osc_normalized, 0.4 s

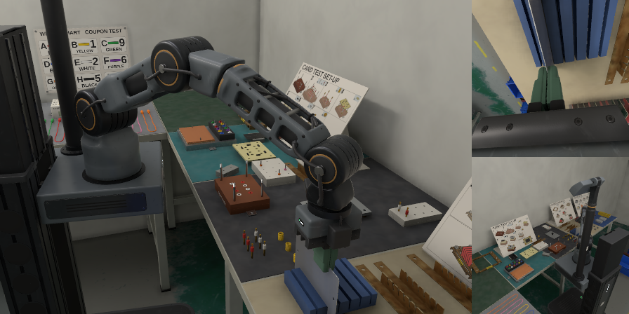R 454 -453 109, 1 1 -100, 99 13 1, 0. Base. Camera 205 -999 557, 16 90 -40, 98 -17 -1

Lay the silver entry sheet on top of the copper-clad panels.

[0.000, 0.004, 0.477, 0.000, 0.000, 0.000, 1.00, 0.000, 0.000, 0.000]
